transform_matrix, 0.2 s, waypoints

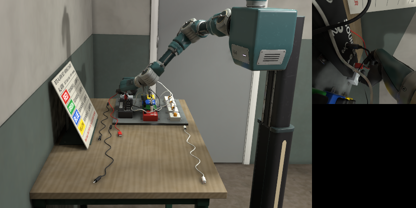R 418 -612 66, -11 -77 -63, 98 -20 7, 10, tips 17 29 106, 18 65 108, 6 44 75, -10 40 66, -21 39 60. Base. Camera 774 1262 591, -26 -92 -29, -97 26 3
matrix: 0.181 0.978 -0.105 0.418 0.612 -0.196 -0.767 -0.612 -0.770 0.074 -0.633 0.066; gripper: 0.010; thumb: 0.017 0.029 0.106; index: 0.018 0.065 0.108; middle: 0.006 0.044 0.075; ring: -0.010 0.040 0.066; little: -0.021 0.039 0.060
base: 0.000 0.000 0.000

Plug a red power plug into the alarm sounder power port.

matrix: 0.181 0.978 -0.105 0.419 0.612 -0.196 -0.766 -0.614 -0.770 0.074 -0.634 0.067; gripper: 0.005; thumb: 0.017 0.033 0.106; index: 0.018 0.061 0.108; little: -0.021 0.040 0.059
